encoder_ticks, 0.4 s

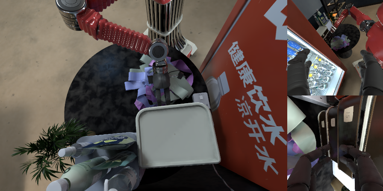R joints 34 104 -38 121 -132 63 -94, 465 -613 908, 49 -50 -71, 51 -50 70, 24, tips 19 -20 147, 18 20 147, -18 20 147, -18 -20 147. L joints 117 37 -47 91 -48 88 -128, 403 66 1338, -4 -82 -57, -89 29 -36, 126, tips 18 74 147, 18 -74 147, -18 -74 147, -18 74 147. Torso joints 328. Camera 548 -728 1557, -26 12 -96, 76 64 -12
2436,3231,1611,3428,551,2770,975,24,19,-20,147,18,20,147,-18,20,147,-18,-20,147,3377,2469,1508,3083,1504,3046,588,126,18,74,147,18,-74,147,-18,-74,147,-18,74,147,328

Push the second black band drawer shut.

2431,3213,1621,3400,544,2767,957,24,19,-20,147,18,20,147,-18,21,147,-18,-20,147,3377,2469,1508,3083,1504,3046,588,126,18,74,147,18,-74,147,-18,-74,147,-18,74,147,328
